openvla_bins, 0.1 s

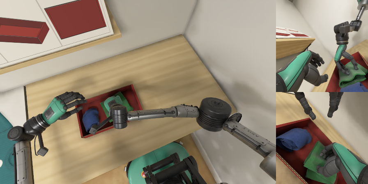R -122 95 654, 5 42 91, -54 -76 37, 31, tips 15 24 124, 21 70 125, 4 70 125, -12 70 121, -28 73 109. L -246 54 559, 59 -20 78, -49 68 54, 37, tips 15 -21 124, 21 -73 125, 4 -73 125, -13 -73 122, -27 -75 110. Base. Camera 676, 0 -38 -93

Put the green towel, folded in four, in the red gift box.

128 127 128 128 128 128 66 128 129 128 128 128 128 128 127 128 128 127 128 128 128 128 128 128 128 128 128 128 97 128 128 128 128 128 128 128 128 128 128 128 128 128 128 128 128 128 128
